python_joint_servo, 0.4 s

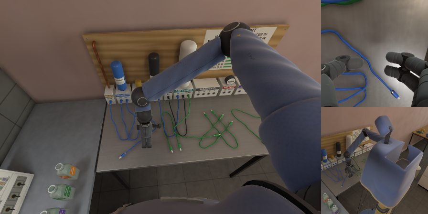R joints 85 17 -121 113 -62 -16 11, 551 -1 57, 0 0 -100, -99 13 0, 40, tips 0 -32 159, 15 31 160, -15 31 160. Torso joints 925. Base. Head -9 51. Camera 133 -16 884, 62 -10 -78, -16 -99 0
arm.servo_j([1.491, 0.302, -2.106, 1.979, -1.077, -0.288, 0.190])
arm.gripper.move(0.040)
arm.move_thumb(0.000, -0.032, 0.159)
arm.move_index(0.015, 0.031, 0.160)
arm.move_middle(-0.015, 0.031, 0.160)
torso.move(0.925)
base.move(0.000, 0.000, 0.000)
head.move(-0.157, 0.891)

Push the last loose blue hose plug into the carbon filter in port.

arm.servo_j([1.519, 0.189, -2.100, 1.981, -1.072, -0.259, -0.015])
arm.gripper.move(0.027)
arm.move_thumb(0.000, -0.026, 0.159)
arm.move_index(0.015, 0.024, 0.160)
arm.move_middle(-0.015, 0.023, 0.160)
head.move(-0.156, 0.891)
